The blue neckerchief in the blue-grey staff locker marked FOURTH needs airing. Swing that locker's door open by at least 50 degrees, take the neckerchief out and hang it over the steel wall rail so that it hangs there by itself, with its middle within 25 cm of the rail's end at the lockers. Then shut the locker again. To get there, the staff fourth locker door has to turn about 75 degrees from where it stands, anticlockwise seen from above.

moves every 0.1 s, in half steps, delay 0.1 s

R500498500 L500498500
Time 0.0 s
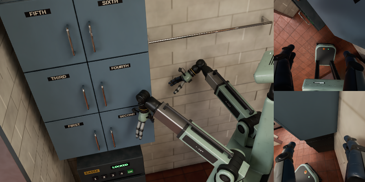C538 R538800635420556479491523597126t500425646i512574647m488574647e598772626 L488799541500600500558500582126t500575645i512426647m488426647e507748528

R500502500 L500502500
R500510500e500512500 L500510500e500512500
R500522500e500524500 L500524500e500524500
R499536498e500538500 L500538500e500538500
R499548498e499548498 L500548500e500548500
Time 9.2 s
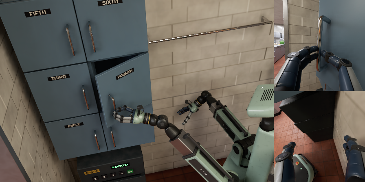C538 R553869630427565480492520598126t500425646i512574647m488574647e607833619 L454742518403477512513500599005t500511644i512488646m488489645e528773502

L570498449501450502500
L573498455501450502500
L577498457500450500500
L583498463498450501500
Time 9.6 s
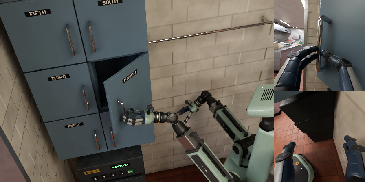C538 R553869630427565480492520598126t500425646i512574647m488574647e607833619 L466742509404476484484500599005t500511644i512488646m488490645e538774508

L588498467498450501500
L595498471500450500500
L603498476500452500500
L610498481500452500500t500490496m500506497
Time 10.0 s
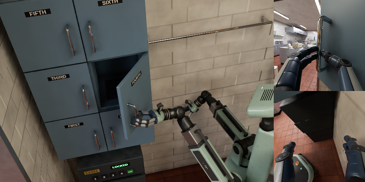C538 R553869630427565480492520598126t500425646i512574647m488574647e607833619 L481742502413475458457500590004t500511644i512488645m488490645e546775515

L613498488499454498500
L617498498499454498500
L615498506499456498500
L614500516500458500500
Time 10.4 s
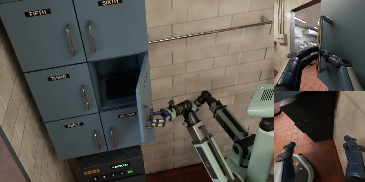C538 R553869630427565480492520598126t500425646i512574647m488574647e607833619 L501742499427475437435500576003t500510644i512488645m488491645e555775524

L607500525500460500500t500494498i500510497m500503500
L597500531499464498500t500499500i500504499
L582500534501468497500t500510504i500495503m500494503
L564500531501474497500i500494503
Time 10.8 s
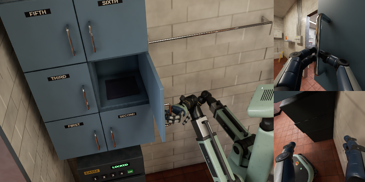C538 R553869630427565481492520598126t500425646i512574647m488574647e607833619 L520742501443475422419499559000t500504642i512493644m488494644e562774533

L549500526501480497500i500493503
L529500517499488498500i500497501m500497501
Lt500501501i500500499
Li500501499
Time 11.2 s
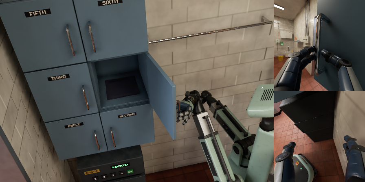C538 R553869630427565480492520598126t500425646i512574647m488574647e607833619 L530742506453475415412500548008t500513645i512486647m488489646e565774540

L499500498500498500500
Li500501500
Lt500506500i500494500m500494500
Lt500514500i500487500m500486500
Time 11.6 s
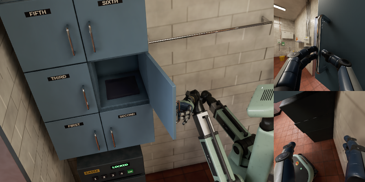C538 R553869630427565480492520598126t500425646i512574647m488574647e607833619 L531742506454475415412500547008t500513646i512487646m488488646e565774541

L498498501t500513500
hold
hold
hold
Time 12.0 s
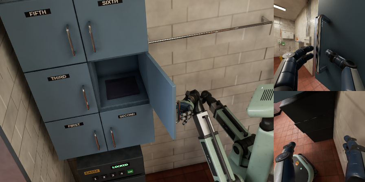C538 R553869630427565480492520598126t500425646i512574647m488574647e607833619 L531742506455475415412500547032t500526646i512476647m488476646e565774541

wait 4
L500500500
L507500507499504498500
L518500517499510498500
L529502531500516496500
L533508541499520494500
